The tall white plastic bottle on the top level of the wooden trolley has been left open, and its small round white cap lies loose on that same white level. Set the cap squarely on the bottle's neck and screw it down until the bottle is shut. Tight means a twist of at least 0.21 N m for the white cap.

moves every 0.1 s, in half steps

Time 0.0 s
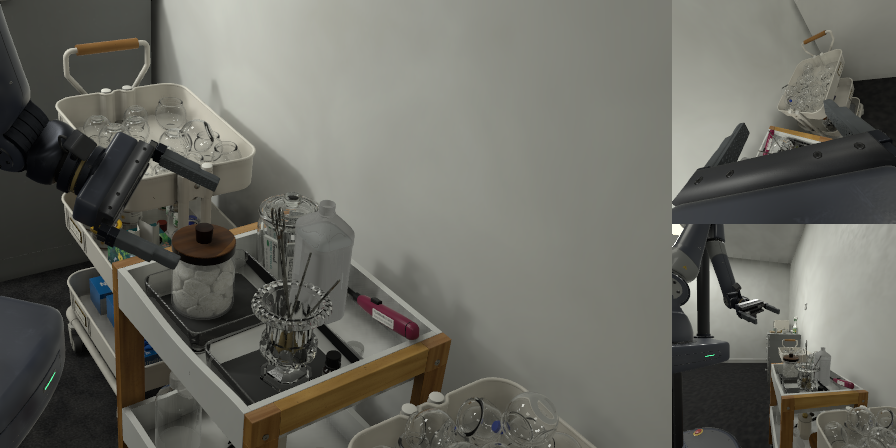C531 R473644485593534486473539412110e411543470

R500500497500500500460
R506500503500498506460
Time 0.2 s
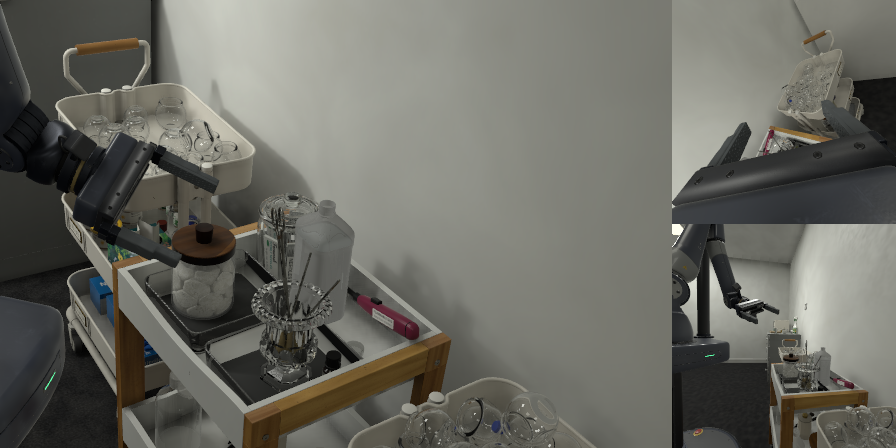C531 R473644485593535486473538412100e411543470

R511502512502494514460
R519506521503490524460
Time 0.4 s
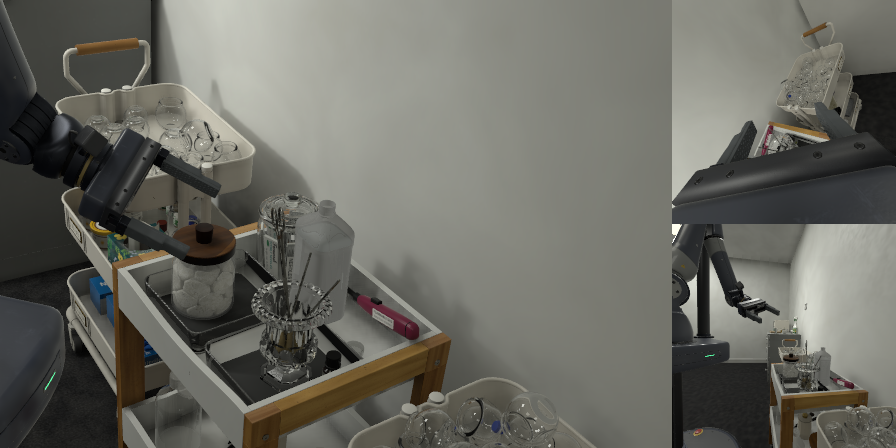C531 R475645487591541489473537411082e412542466

R530510530501484534462
R539510543502478541500
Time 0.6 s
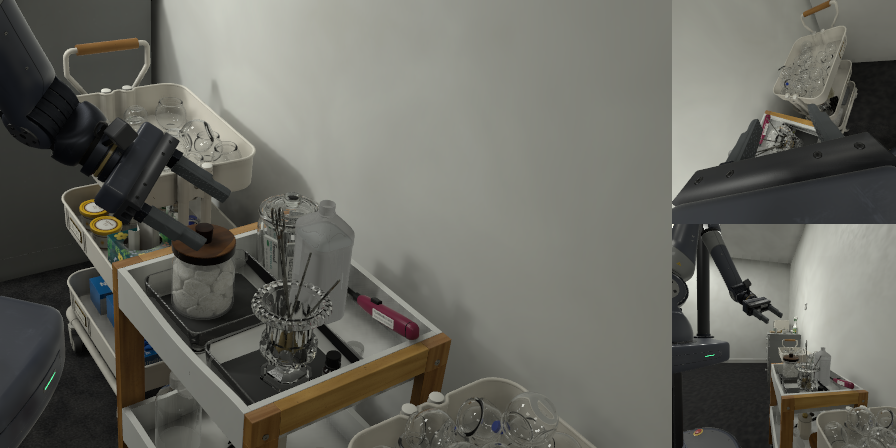C531 R479646490584554495474534410064e412540460

R544508552505472544500
R546506553507470540500
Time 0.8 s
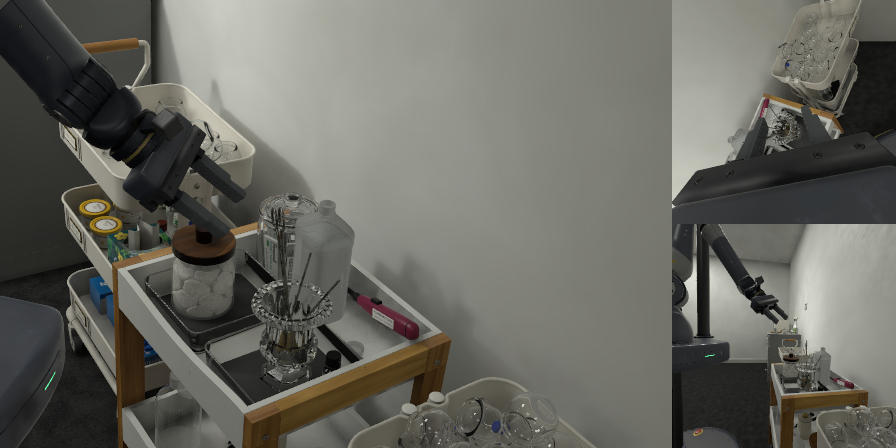C531 R484647496575566505478532408048e413539454

R543504550504470531500
R540502547503470527500
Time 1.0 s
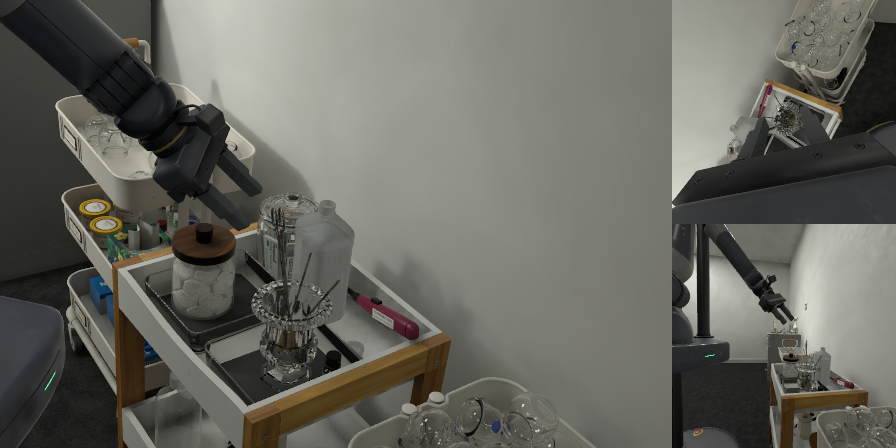C531 R489647502566574514485531406048e415538452

R539502546503472521500
R542500546503474516500
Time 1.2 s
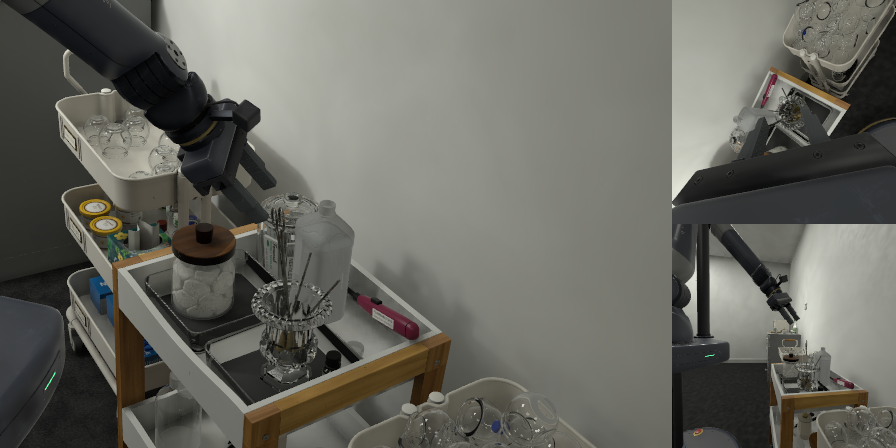C531 R493647507558579521492531405048e418539453

R542500546501474513500
R544500546501472510500
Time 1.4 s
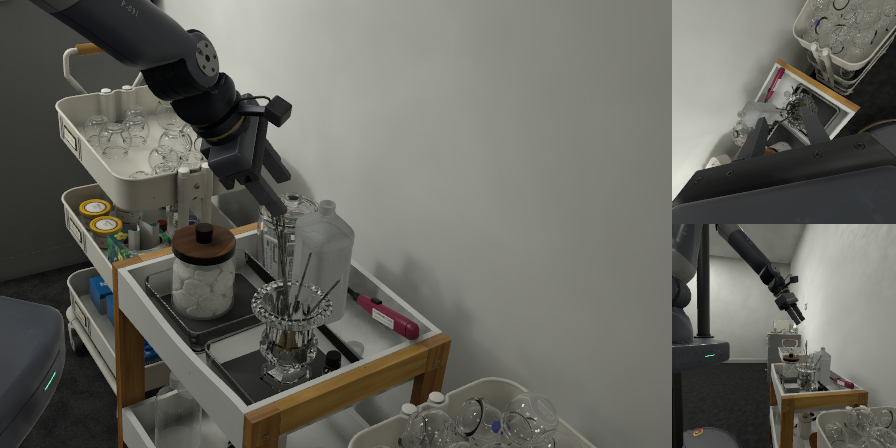C531 R499647512552581527500531405048e422540455

R557504557498468507500
R572508570493462507500
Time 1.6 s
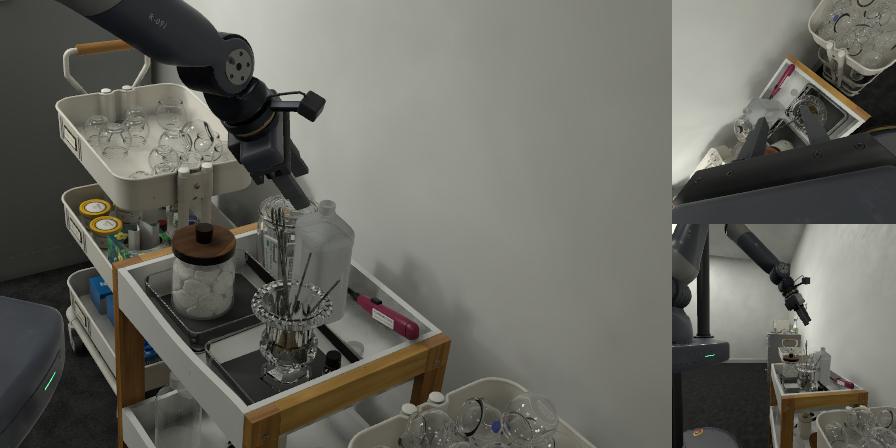C531 R506648519547583531511530405048e427543458

R577514573481462512500
R576518569471464518500
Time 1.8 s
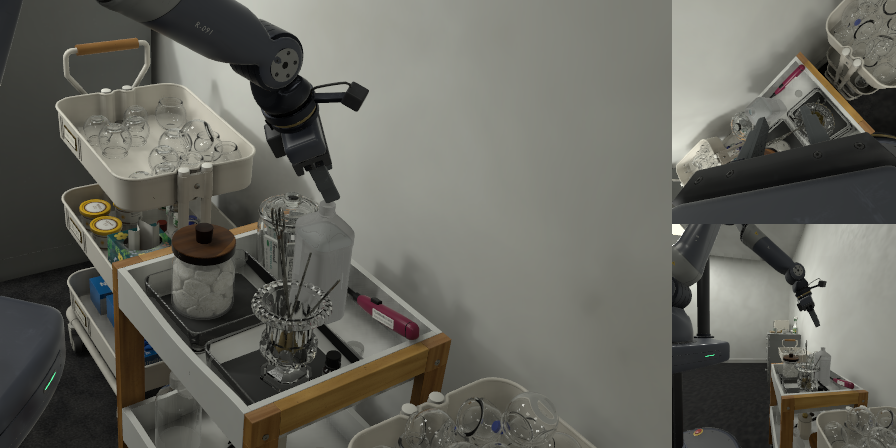C531 R515650527538588530523522405048e436548464

R568524563465470524500
R558530552466474528500
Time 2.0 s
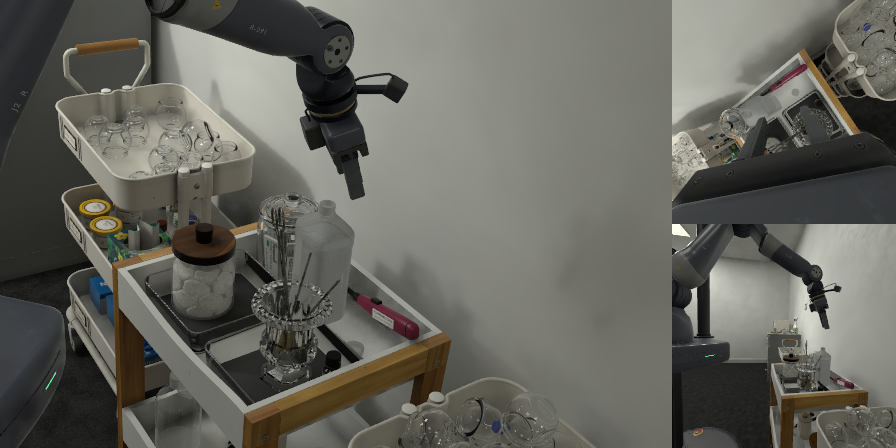C531 R522653533525595520531512406048e446556472

R547534543470480527500
R541542536475484526500
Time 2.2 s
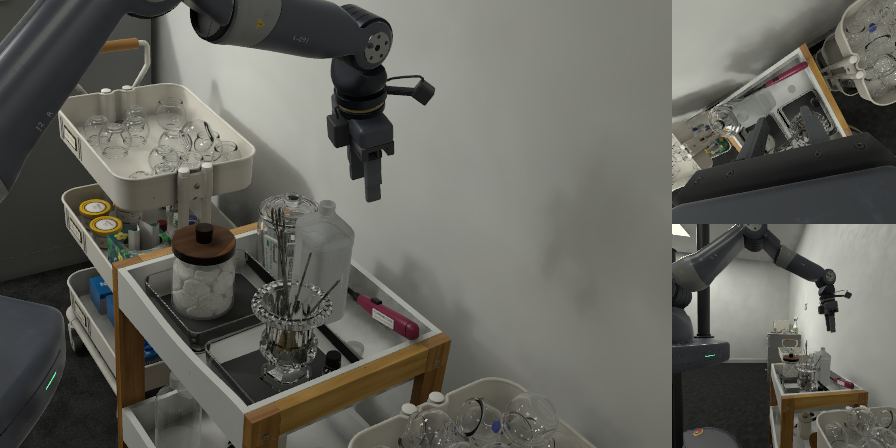C531 R527658538514598511537505407048e455567480

R535550533478486523500
R526572523484492518500
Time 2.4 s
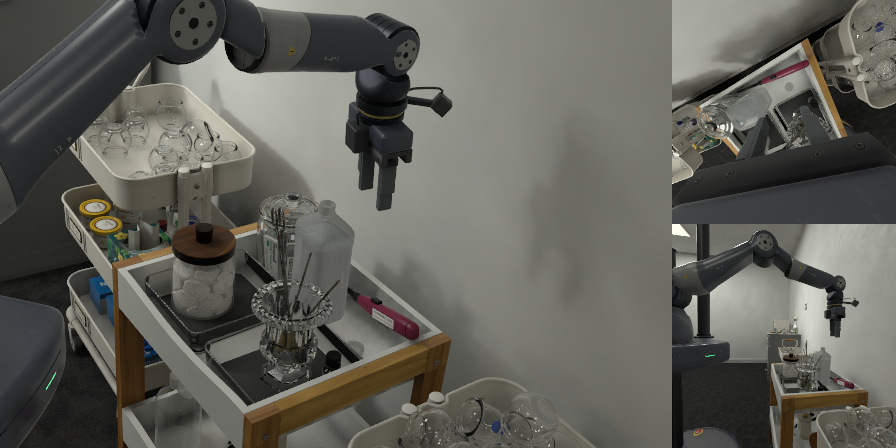C531 R531664541505600503541501409048e463581486

R514600512491496511500
R507616505
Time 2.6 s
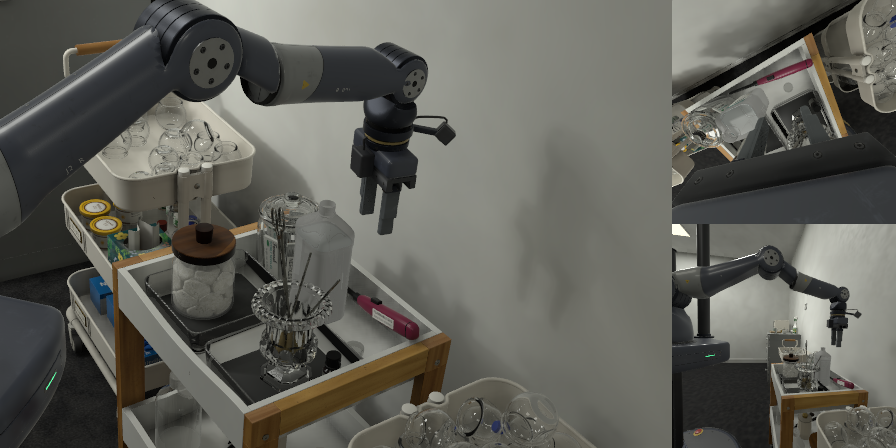C531 R532677542501600501542500409048e467593490

R501616501
R499604499
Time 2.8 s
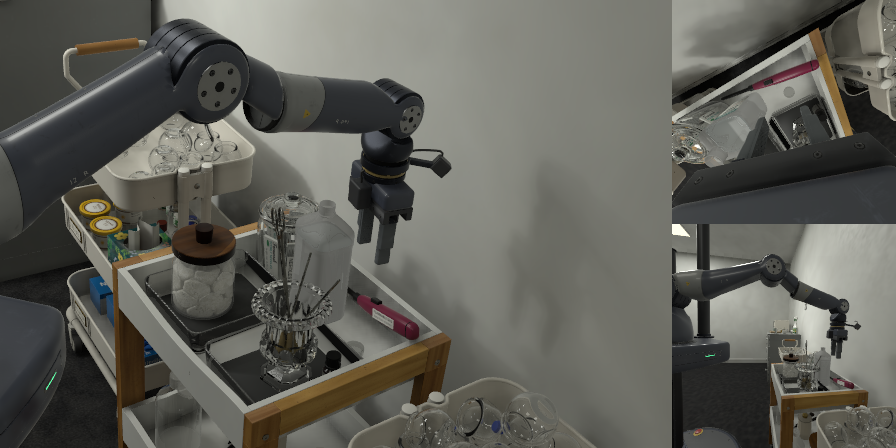C531 R532690542501600501542500409048e469600492

R497592500
R499568499
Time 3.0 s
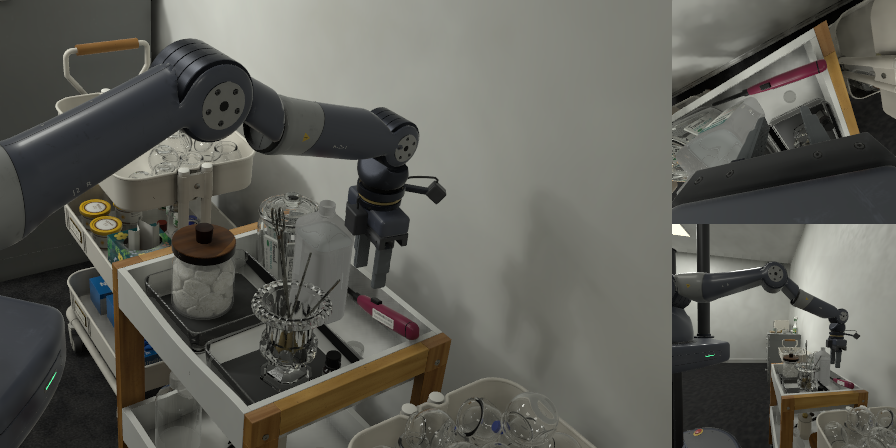C531 R532700542501600501542500409048e471606493

R499548499
R499524499
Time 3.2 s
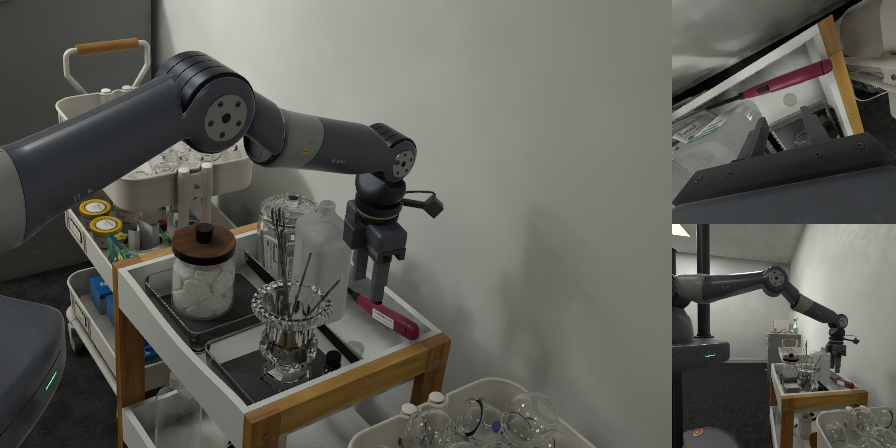C531 R532704542501600501542500409048e471610493

hold
hold
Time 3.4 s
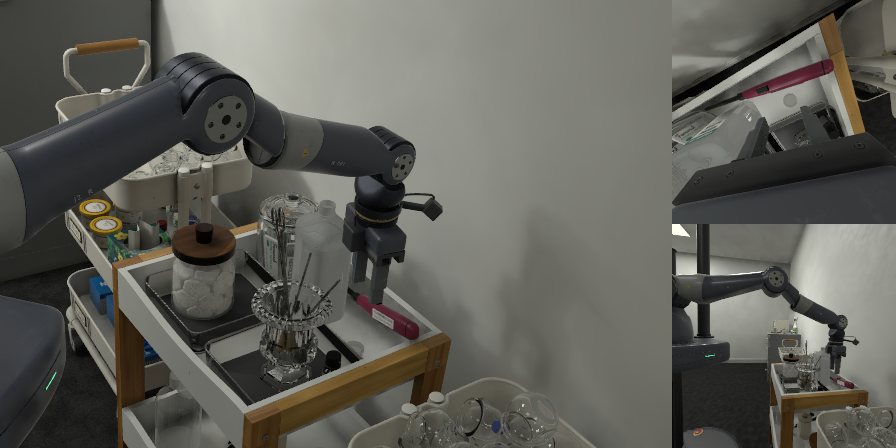C531 R532704542501600501542500409048e471610493

hold
hold
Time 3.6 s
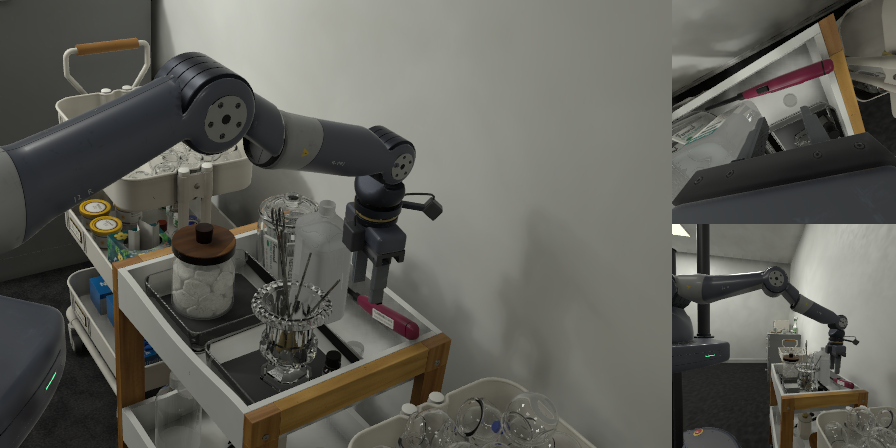C531 R532704542501600501542500409048e471610493

hold
hold
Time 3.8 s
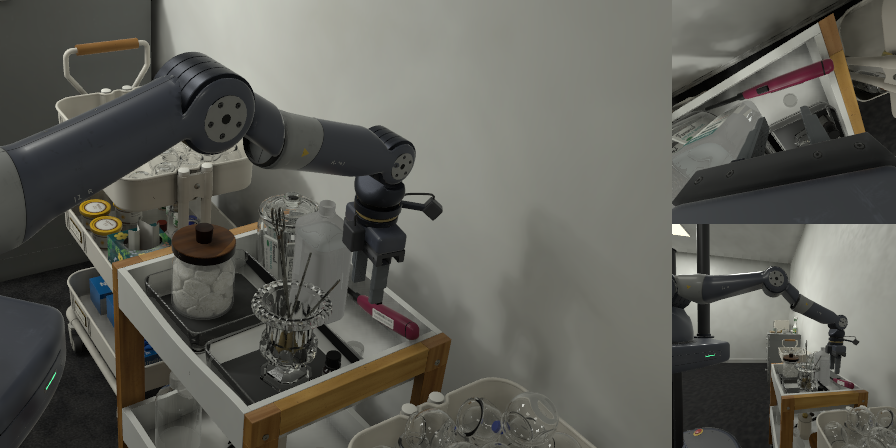C531 R532704542501600501542500409048e471610493

hold
R497496497
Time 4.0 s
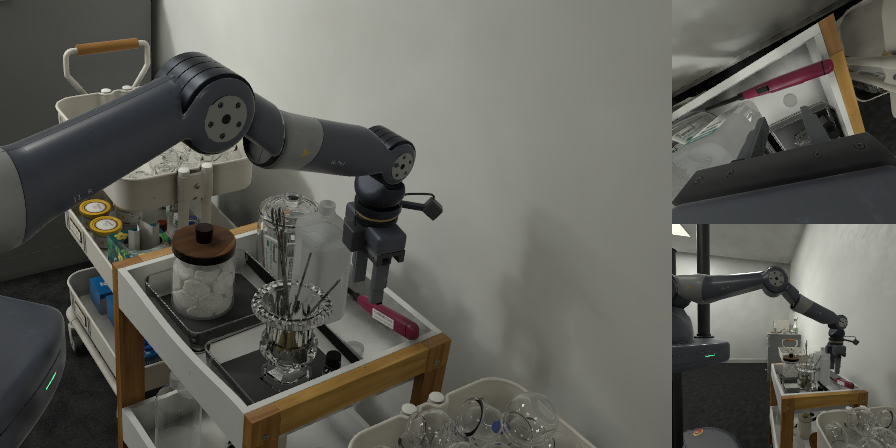C531 R532704542501600501542500409048e471610493

hold
hold
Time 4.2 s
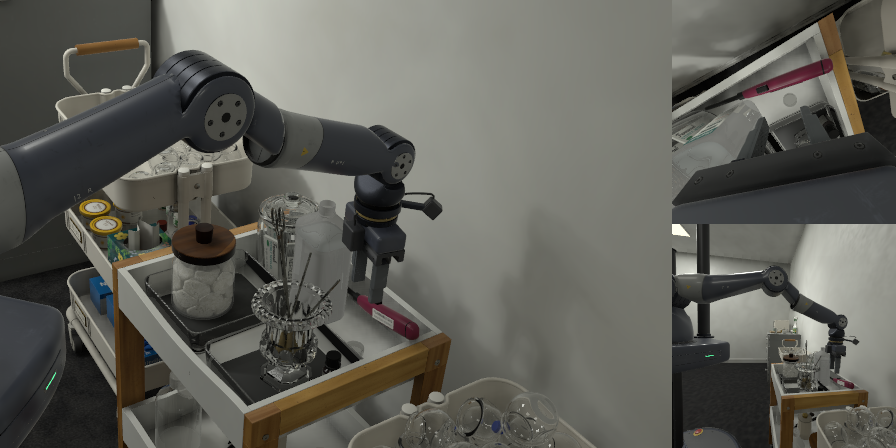C531 R532704542501600501542500409048e471609493

hold
R496516496
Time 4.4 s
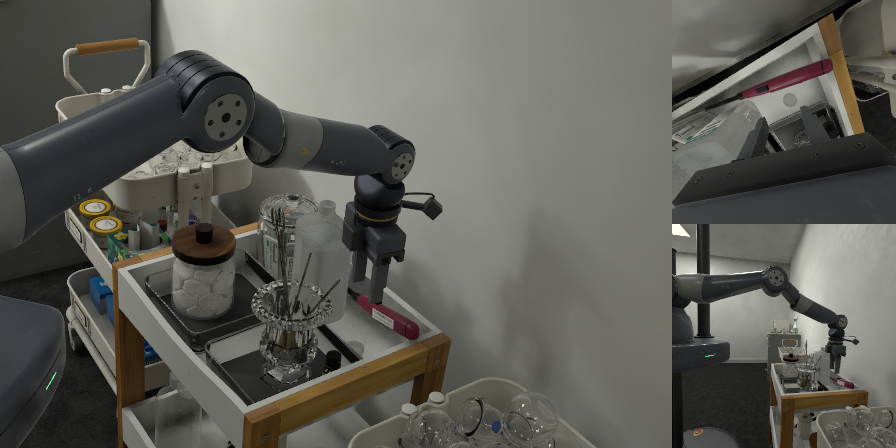C531 R532704542502600501542500409048e471609493

R495538491499500501500
R491558484
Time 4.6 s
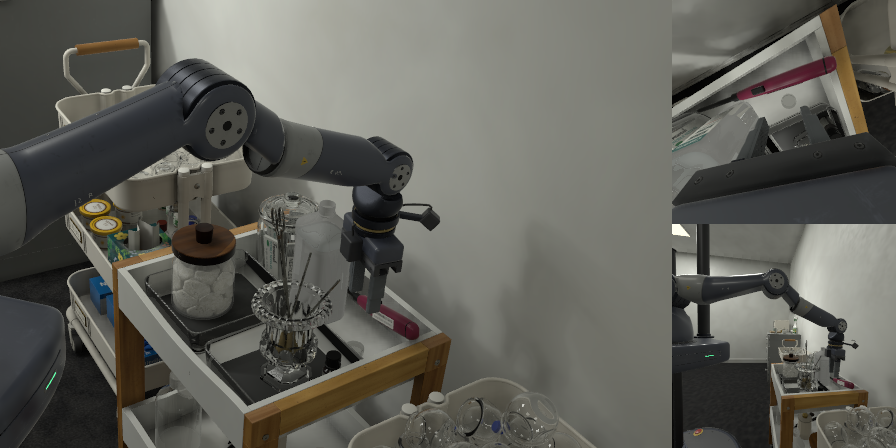C531 R532710541501600500542500409048e472612494

R488568478499500501500
R492570483
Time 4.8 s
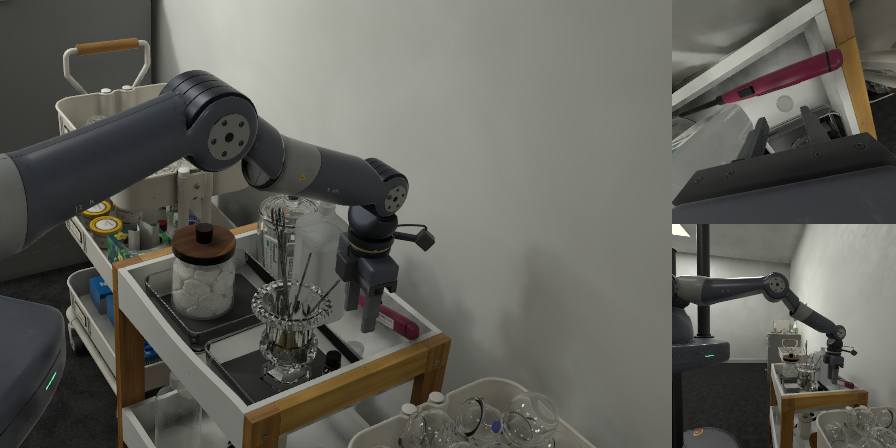C531 R530718539500600500542500409048e472615493

R496568493
R497554497
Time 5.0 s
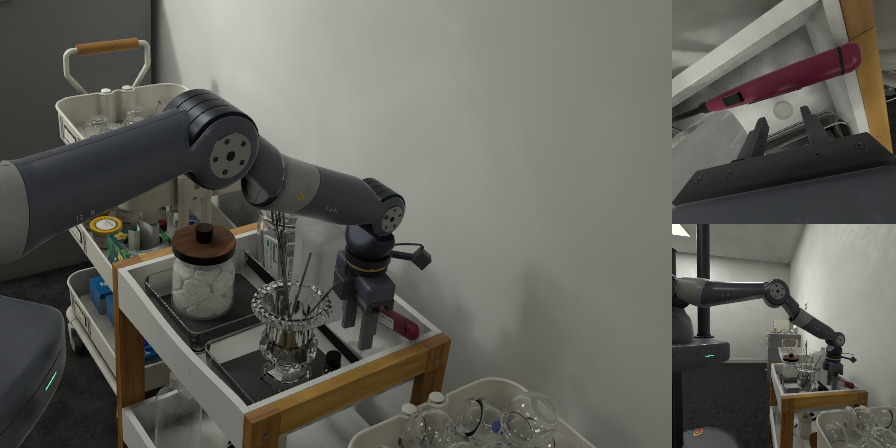C531 R530726538500600500542500409048e473621494

R499538499
R500524500
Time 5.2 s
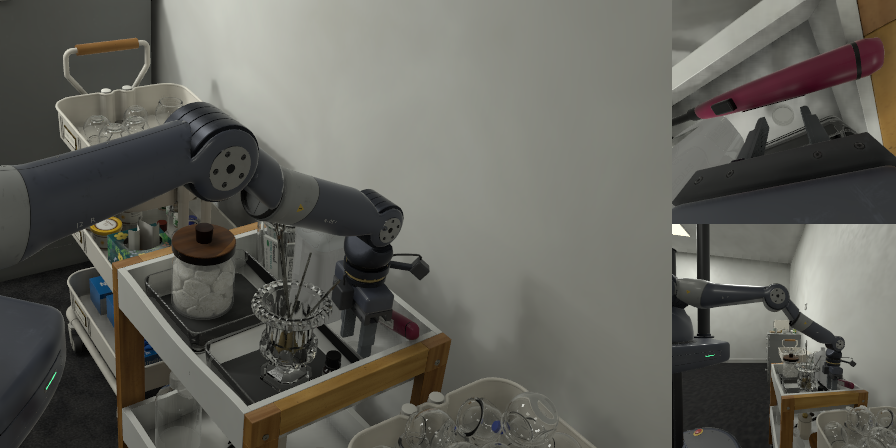C531 R530729538500600500542500409048e473625494

R499518499
R500508500
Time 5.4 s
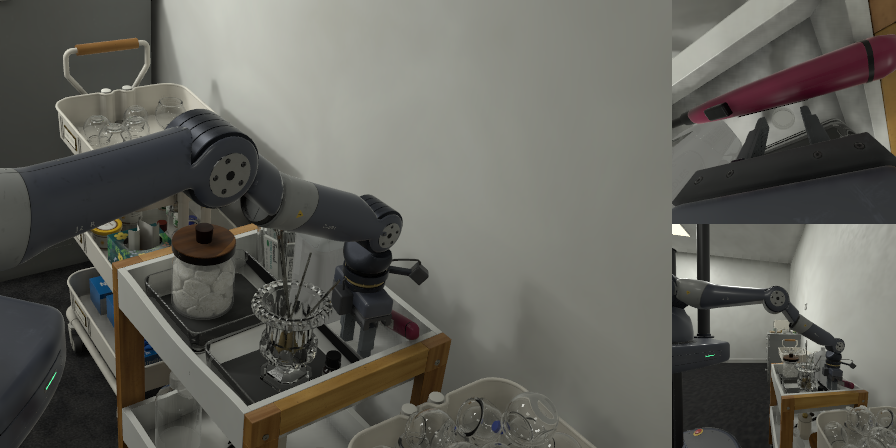C531 R530731538500600500542500409048e473628494

R499502499
hold
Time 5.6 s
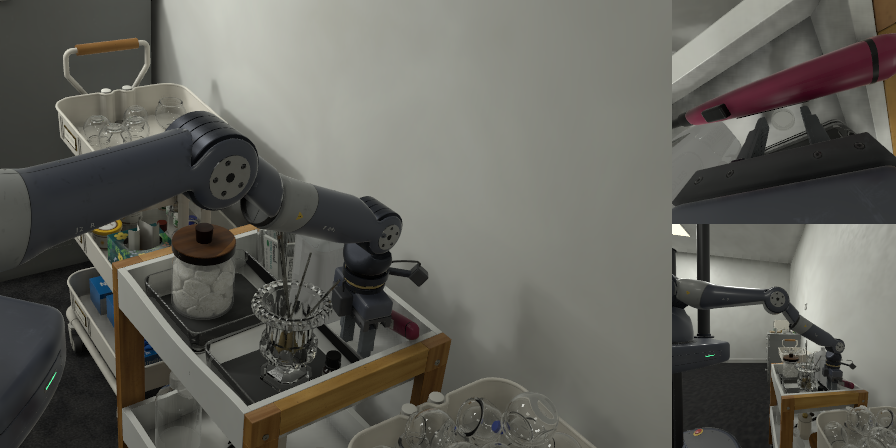C531 R530731538500600500542500409048e473628494

hold
R499498499500500500460
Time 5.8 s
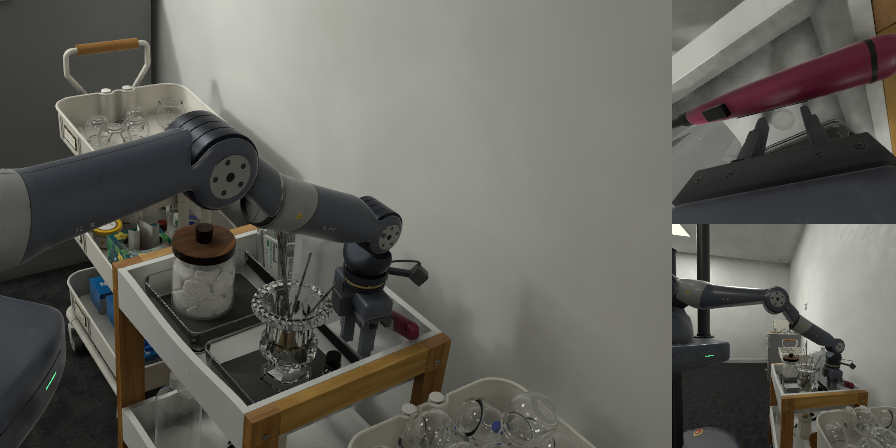C531 R530731538500600500542500409048e473628494

R499498499500500500460
R499498499500500500460
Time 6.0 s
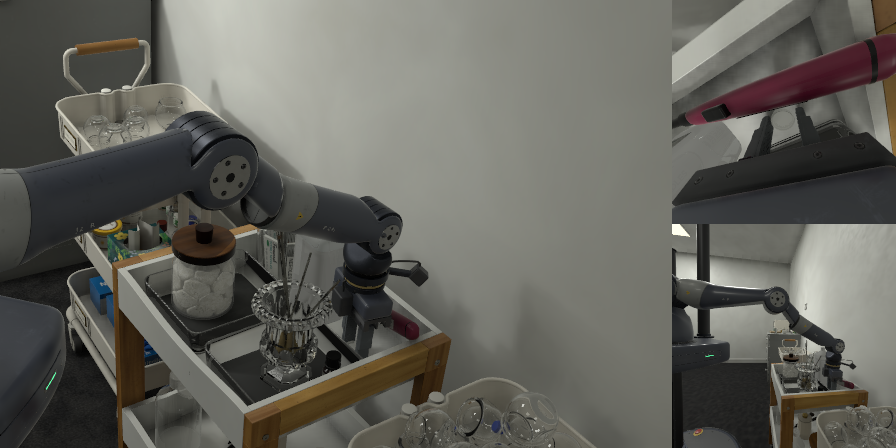C531 R530731538500600500542500409031e473628494

R499498499500500500465
hold
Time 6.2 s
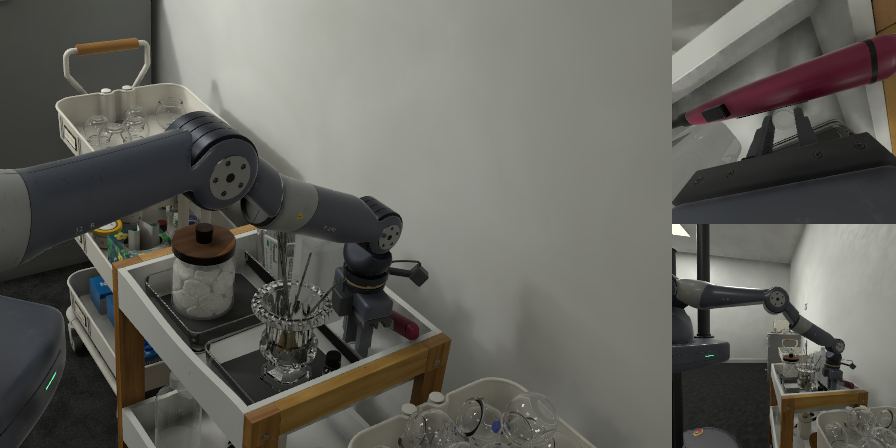C531 R530731538500600500542500409030e473628494

hold
R497494500
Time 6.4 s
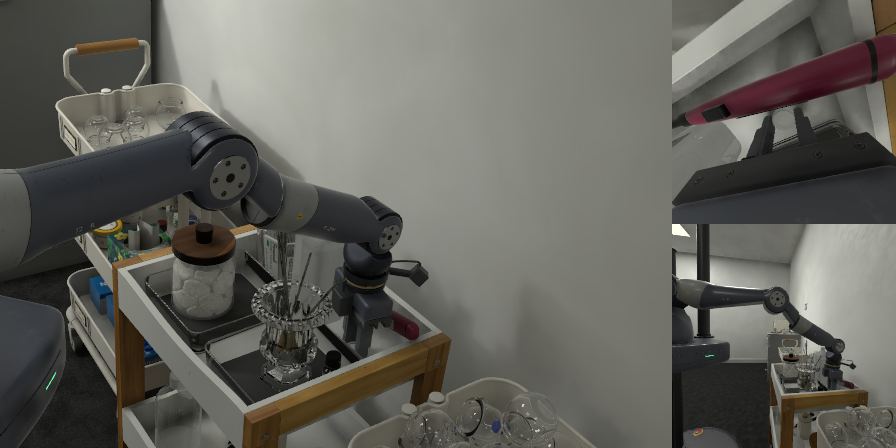C531 R530731538500600500542500409030e473628494

R497476500
R500452500
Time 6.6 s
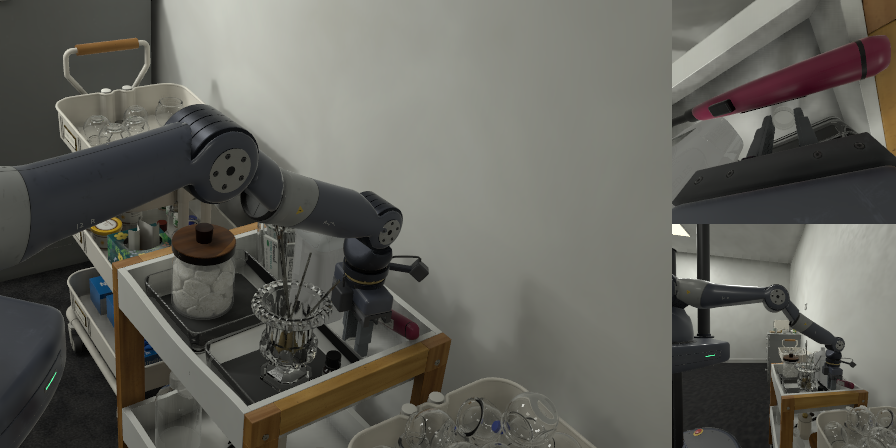C531 R530728538500600500542500409030e473626494

R500424500
R499402499
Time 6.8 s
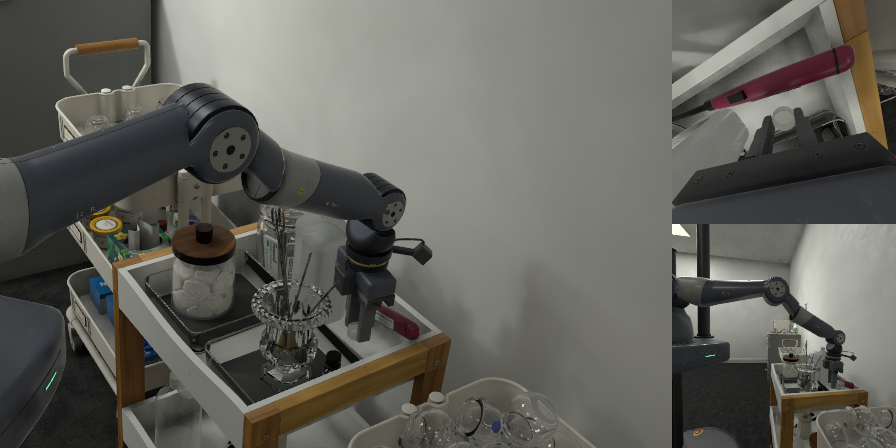C531 R530719538500600500542500409030e473619494

R497388497
R497380497
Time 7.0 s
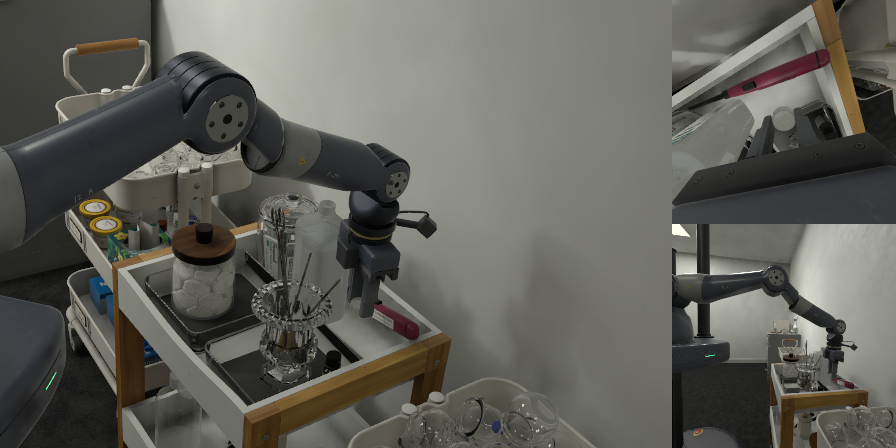C531 R530706538500600500542500409030e472609493

R499378499
R497382503501498499500
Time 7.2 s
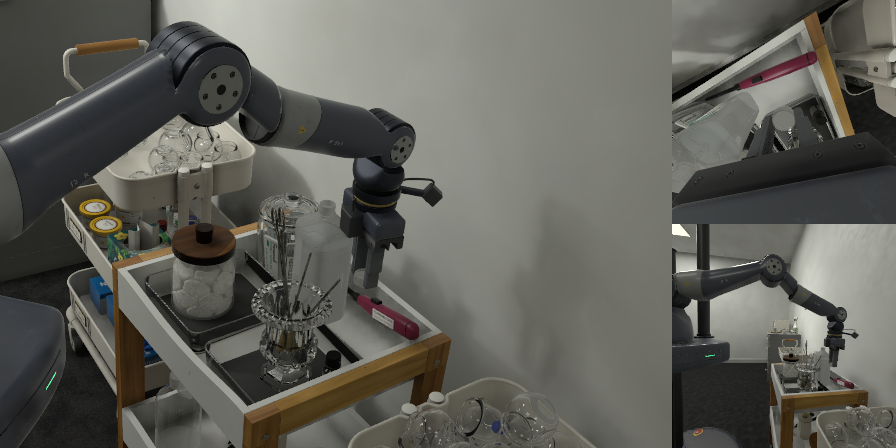C531 R530693538501600500542500409030e470600491

R491384511503494494500
R478390520506490489500
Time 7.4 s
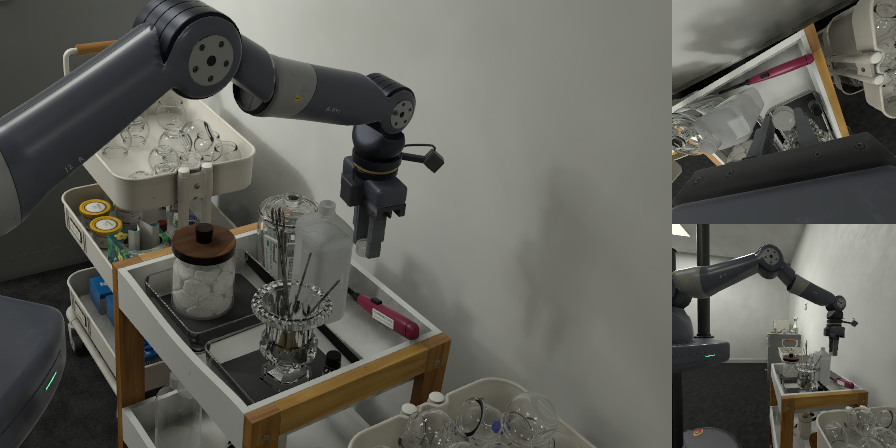C531 R529681540503600502545500411030e467592490

R454420544508488485500
R435456565509488483500
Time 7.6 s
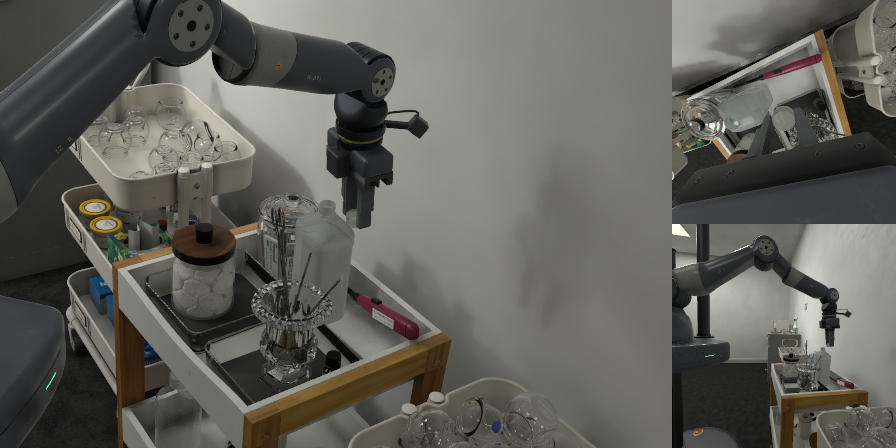C531 R523673546510599505549500413030e461583490

R431492570508488485500
R436512563508490488500
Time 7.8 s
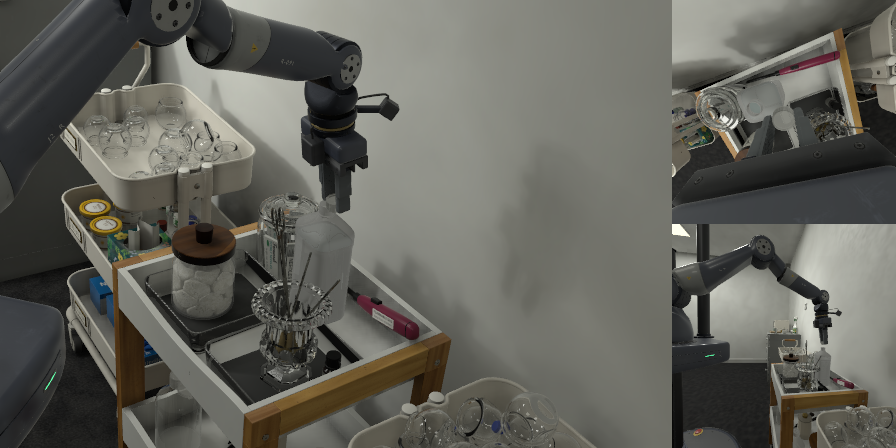C531 R516673554515599509553500415030e456579492

R449516548506494492500
R464510532504496496500
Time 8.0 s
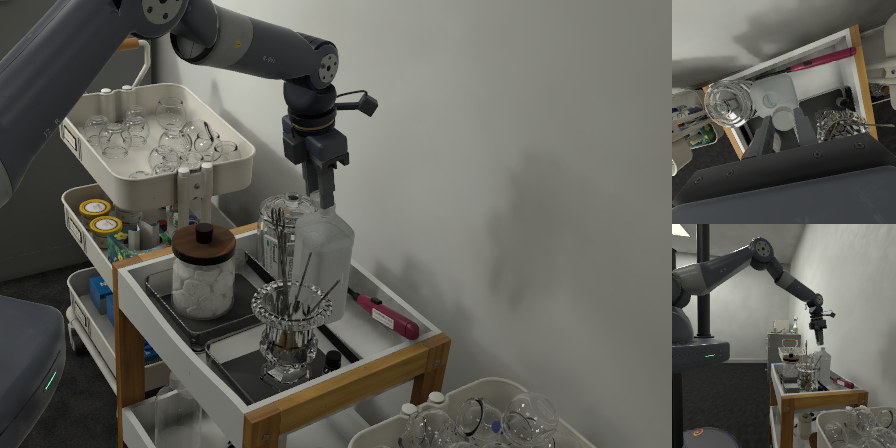C531 R511675559517598511554500416030e452578495

R481504515
hold
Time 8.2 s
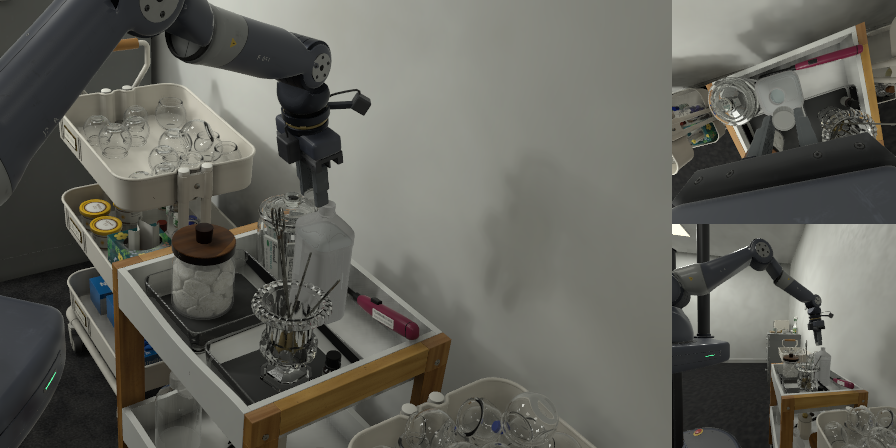C531 R509675560517598511555500416030e451578496

R499500499
hold
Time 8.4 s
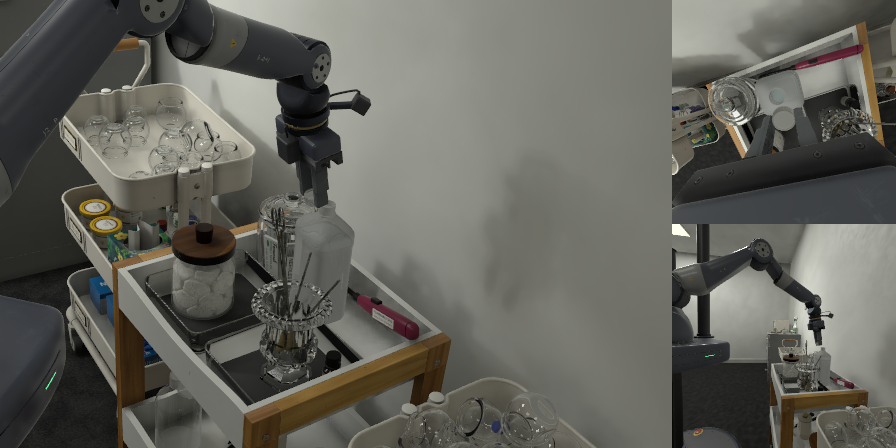C531 R509676560517598511555500416030e451579496

hold
hold
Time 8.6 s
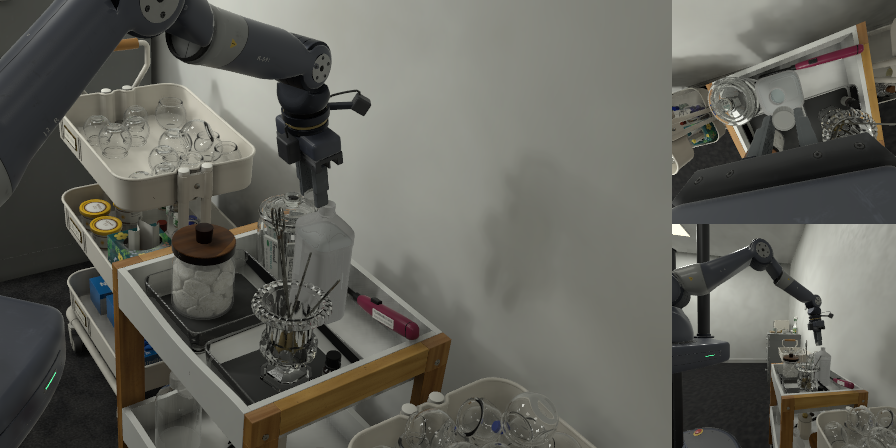C531 R510676560517598511555500416030e451579496

hold
hold
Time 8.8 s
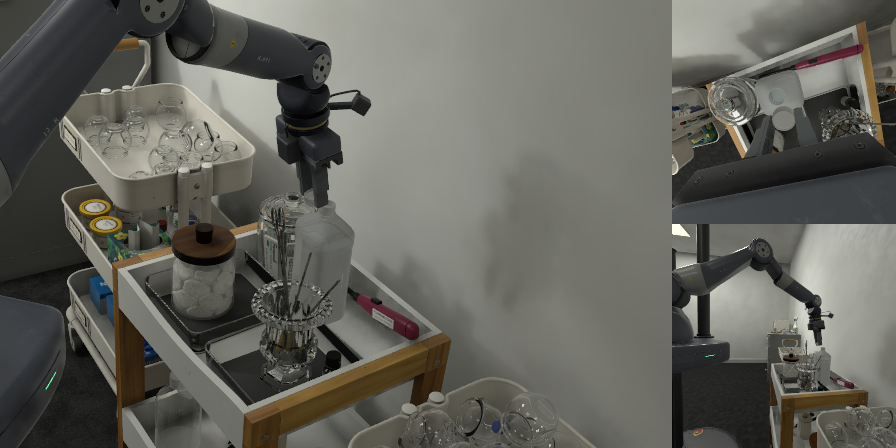C531 R510676560517598511555500416030e451579496

hold
R508502506
